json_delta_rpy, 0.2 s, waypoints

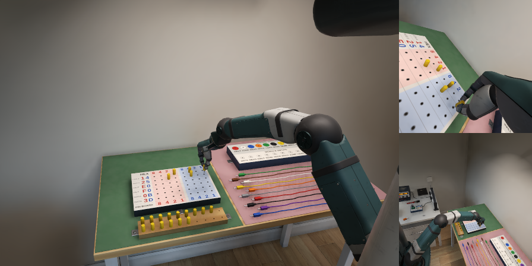R 658 338 76, 0 0 -100, 88 47 0, 0, tips 15 35 124, 16 57 125, 7 44 63. Camera -274 411 692, 89 -5 -45, -4 -100 3

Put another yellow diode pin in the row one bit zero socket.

{"arm": {"position": {"x": 0.1, "y": 0.4, "z": -1.9}, "rotation": {"roll": 0.1, "pitch": -0.1, "yaw": 0.1}, "thumb": {"thumb_x": 1.9, "thumb_y": 12.3, "thumb_z": -3.7}, "index": {"index_x": 2.0, "index_y": -12.7, "index_z": -4.9}, "middle": {"middle_x": -0.1, "middle_y": 0.0, "middle_z": -0.2}}}
